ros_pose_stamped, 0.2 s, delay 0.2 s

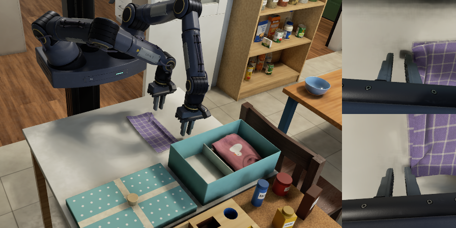R 380 156 42, 1 -7 -100, 5 -100 7, 19. L 578 173 37, 0 -8 -100, -4 -100 8, 20. Base. Camera 1465 -562 945, -66 48 -58, 53 84 10
right_pose: {position: {x: 0.3803, y: 0.1564, z: 0.0417}, orientation: {x: 0.999, y: 0.023, z: 0.005, w: 0.037}}
right_gripper: {position: 0.0188}
left_pose: {position: {x: 0.5783, y: 0.1735, z: 0.0366}, orientation: {x: 0.999, y: -0.019, z: 0.000, w: 0.041}}
left_gripper: {position: 0.0196}
base: {forward: 0.0000, left: 0.0000, turn_left: 0.000}

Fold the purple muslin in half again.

right_pose: {position: {x: 0.3842, y: 0.1415, z: 0.0645}, orientation: {x: 0.994, y: 0.108, z: 0.010, w: 0.026}}
left_pose: {position: {x: 0.5770, y: 0.1775, z: 0.0443}, orientation: {x: 0.994, y: -0.102, z: 0.006, w: 0.047}}
